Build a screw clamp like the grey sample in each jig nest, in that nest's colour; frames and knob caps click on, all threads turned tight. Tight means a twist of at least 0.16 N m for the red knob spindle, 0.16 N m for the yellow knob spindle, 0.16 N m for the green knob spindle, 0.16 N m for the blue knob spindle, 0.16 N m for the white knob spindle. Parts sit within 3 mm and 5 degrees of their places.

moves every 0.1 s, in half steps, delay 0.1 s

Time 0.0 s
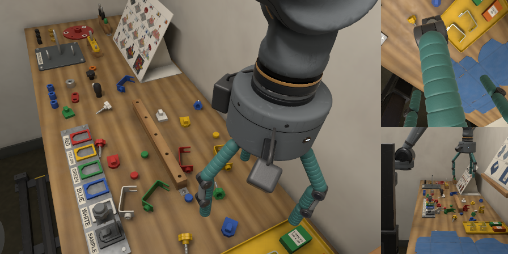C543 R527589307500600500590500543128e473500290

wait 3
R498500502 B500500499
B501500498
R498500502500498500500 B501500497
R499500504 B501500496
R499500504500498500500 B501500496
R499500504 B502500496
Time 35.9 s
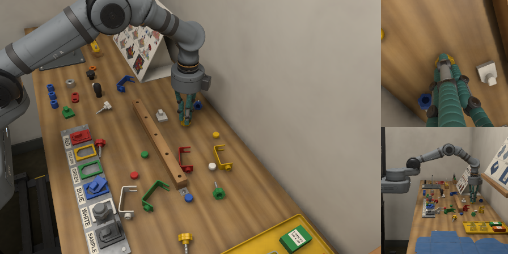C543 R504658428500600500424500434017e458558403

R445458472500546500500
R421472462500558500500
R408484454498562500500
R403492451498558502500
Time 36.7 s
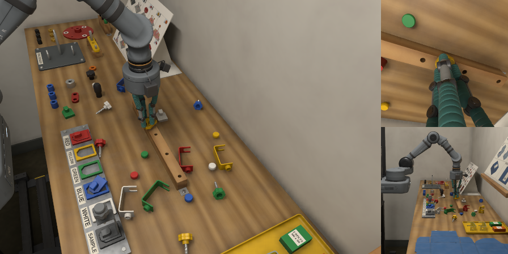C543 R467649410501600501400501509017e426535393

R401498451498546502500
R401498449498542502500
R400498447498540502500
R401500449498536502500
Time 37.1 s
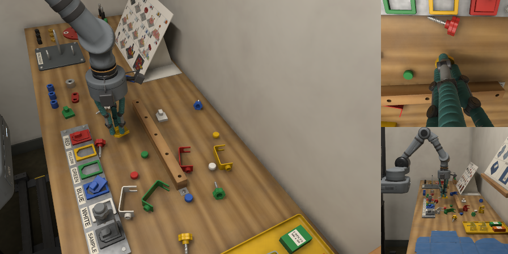C543 R449648401501600501407501537017e415529388

R403502451498530502500
R414510457498520502500
R431518464498510502500e462498480
R460526480e486514490
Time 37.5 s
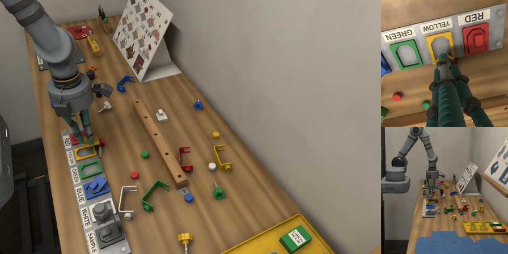C543 R428650390501600501416500555017e400524381

R487526492e506518499
R500516500
R502506502
hold
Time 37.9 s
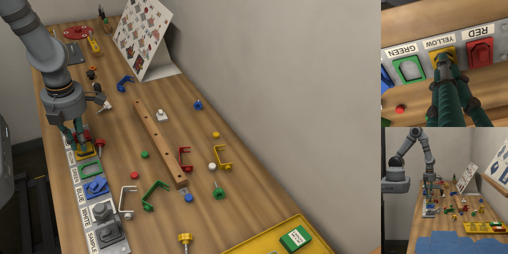C543 R426654389500600500416500555017e401527381

hold
hold
R500504500500498500500
R500508498500496500500
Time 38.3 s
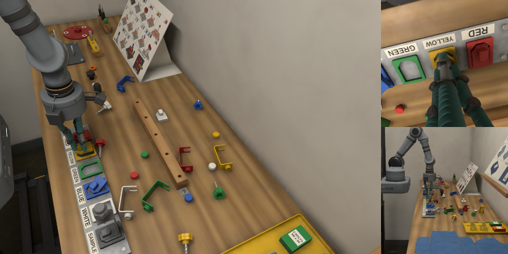C543 R426654389500600500416500555017e401527381

R500512498
R500512500500498500500
R500512500
R500510500
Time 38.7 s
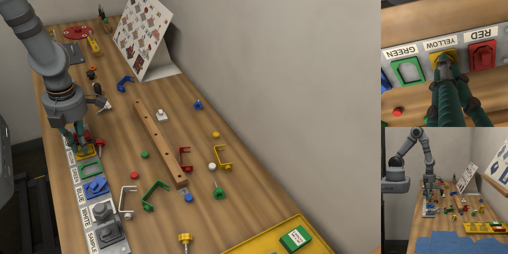C543 R426656389500600500415500553017e403528382

R500510500
R500508500
R500508500
R500500500
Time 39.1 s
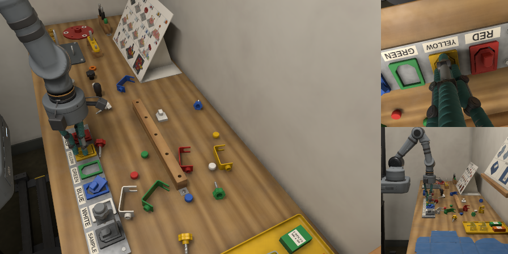C543 R426658389500600500415500553017e404530382

hold
hold
hold
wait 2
R500500500500500500512
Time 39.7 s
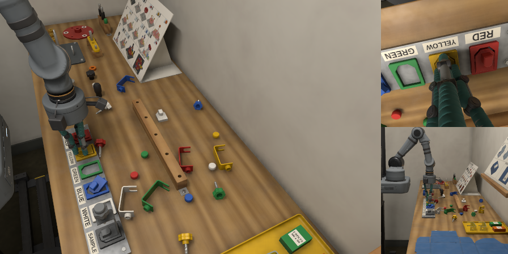C543 R426658389500600500415500553017e404529382

hold
hold
hold
R500496500
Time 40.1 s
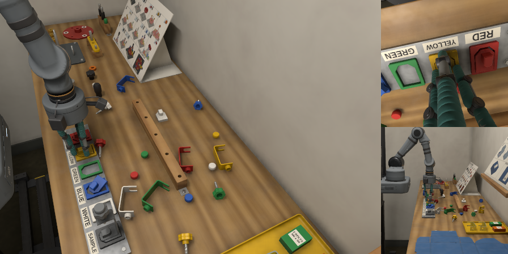C543 R426658389500600500415500553029e404529382

R498478502500498500500
R492462511500490500521
R476462540500474500500
R459474571500458500500
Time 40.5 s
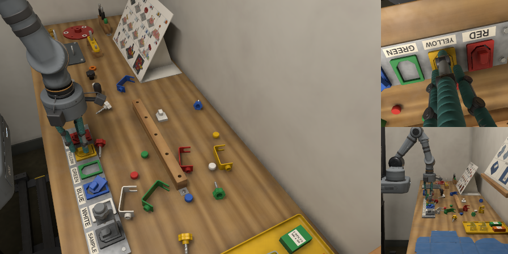C543 R425654390500600500414500550030e400527381

R450484589500454500500
R447490596500456500500
R445492596500458500500
R445494598500460502500e469500548
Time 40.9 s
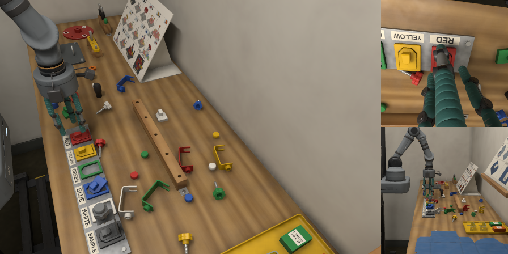C543 R414649410501600499401501517050e388525392

R443496600502464502500e476504552
R447500598502470502500
R451504585502478502500
R459510569502484502500
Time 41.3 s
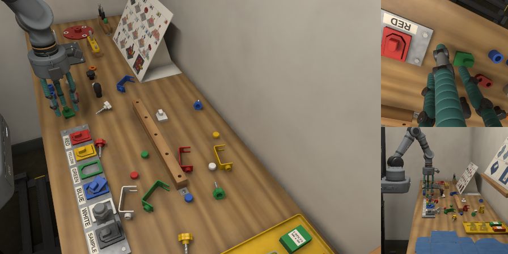C543 R404648428501600499400501494050e383526400

R475518545
R489520522
R497512507
R500504502
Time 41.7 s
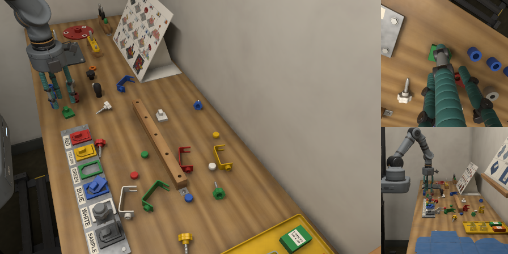C543 R397652438500600499401500487050e381530407

R502502500502502500500
hold
R500500500
R500502500
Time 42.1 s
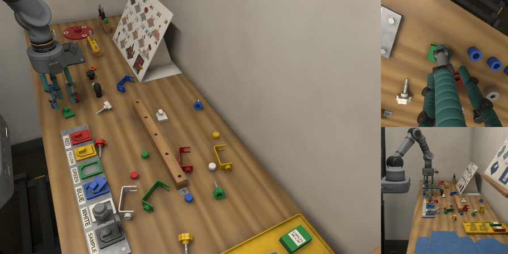C543 R397652439500600500401500488050e381531407

R500510500
R502522500500500500479
R502534500
R500540500
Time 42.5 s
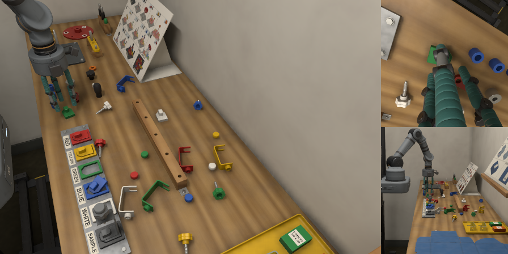C543 R398655439500600500401500488049e382532409

R500528500
R500512502500500500461
R500504500
hold
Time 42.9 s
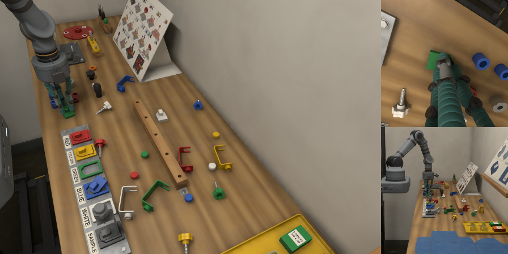C543 R398661439500600500401500488018e383536412

hold
hold
hold
R500496500
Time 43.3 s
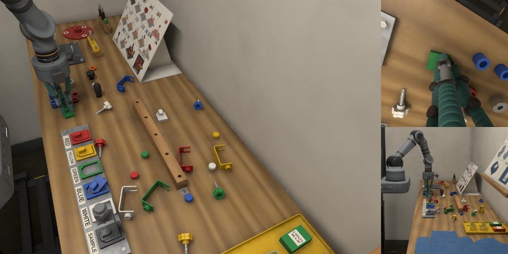C543 R398661438500600500401500488017e383536412

R500476500
R503458493500494500500
R516454471500470500500
R530462447500444500500
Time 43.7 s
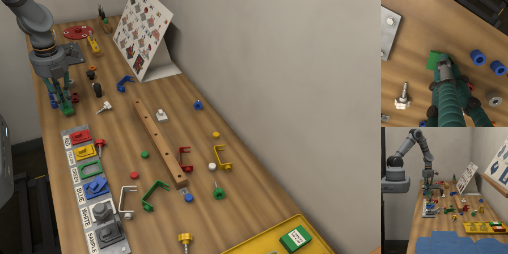C543 R398655437500600500401500483017e382532409

R543474426498430500500
R549486413498428500500
R552492407498430500500
R553494404498432500500e530486449
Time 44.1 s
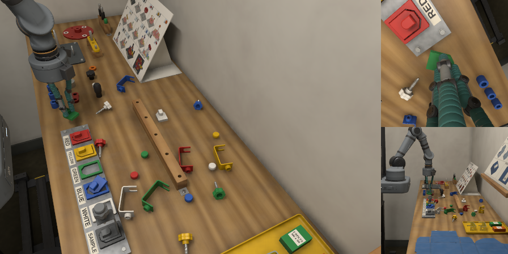C543 R407650421500600501422501438017e387525399

R553496404498436500500e522494446
R551496403498440498500e516500447
R553496402498442498500e517502445
R555496402496446499500e520504450
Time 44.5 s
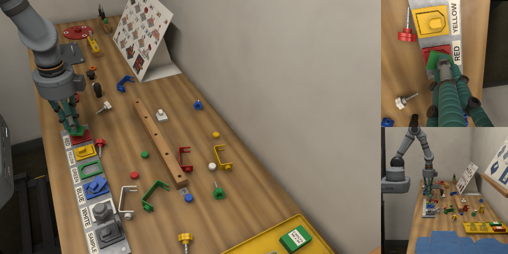C543 R418648400500600502458501409017e393523387

R557498402496450499500
R555504404496458499500
R549512415498472500500
R538520431498484500500
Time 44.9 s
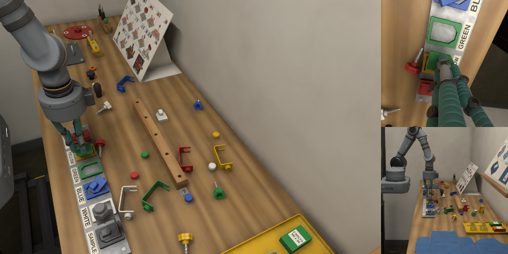C543 R430649380500600501491501400017e399523377

R522524462
R508524489498500498500
R502516500
hold
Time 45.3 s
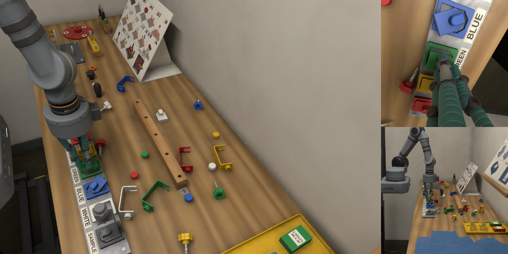C543 R434654373500600500495500400017e408526372

hold
hold
R500502500
R502508500500502500500
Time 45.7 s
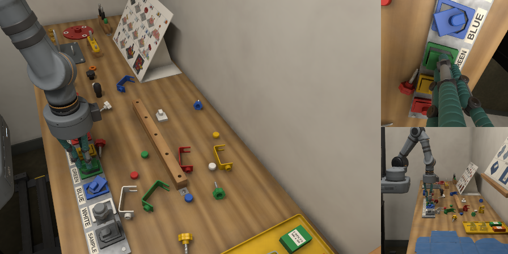C543 R434654373500600500495500400017e408526373

R502512500
R502512498500502500500
R500510498
R500510500
